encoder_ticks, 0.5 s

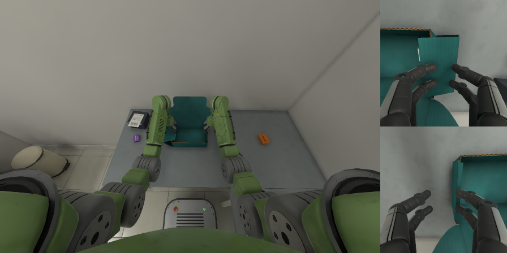R joints -7 8 37 63 130 135 48, 560 -142 97, 4 0 -100, 2 100 0, 47, tips 19 -32 147, 18 31 146, -18 31 147, -18 -32 146. L joints -7 17 20 75 126 140 41, 564 141 95, 3 0 -100, 2 100 0, 27, tips 19 22 144, 18 -21 144, -18 -22 144, -18 19 144. Torso joints 759. Base. Head 0 55. Camera 106 0 795, 57 0 -82, 0 -100 0
1971,2143,2473,2760,3522,3580,2590,47,19,-32,147,18,31,146,-18,31,147,-18,-32,146,1971,2242,2270,2896,3477,3646,2520,27,19,22,144,18,-21,144,-18,-22,144,-18,19,144,759,0,0,2048,2048,2675

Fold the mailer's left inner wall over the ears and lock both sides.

1973,2163,2436,2749,3551,3536,2618,49,19,-32,146,18,33,148,-18,32,147,-18,-32,147,1971,2259,2236,2884,3516,3592,2559,56,19,32,147,18,-40,147,-18,-35,147,-18,33,146,758,0,0,2048,2048,2675
